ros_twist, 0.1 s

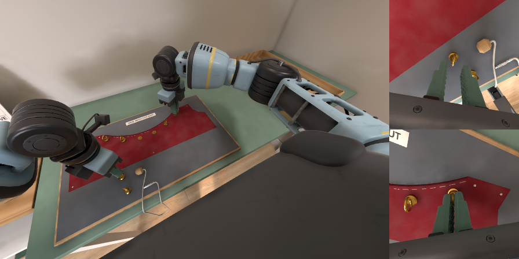R 605 -148 42, -1 0 -100, 57 -82 -1, 4. L 429 114 75, 1 -1 -100, -74 -67 0, 21. Base. Camera 208 -35 447, 53 -28 -80, -46 -89 0

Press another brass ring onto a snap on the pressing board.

right_twist: {linear: {x: 0.003, y: 0.003, z: -0.036}, angular: {x: 0.00, y: 0.00, z: 0.00}}
right_gripper: {position: 0.000}
left_twist: {linear: {x: -0.002, y: -0.004, z: -0.001}, angular: {x: 0.00, y: 0.00, z: 0.00}}
left_gripper: {position: 0.021}
cmd_vel: {linear: {x: 0.000, y: 0.000}, angular: {z: 0.00}}
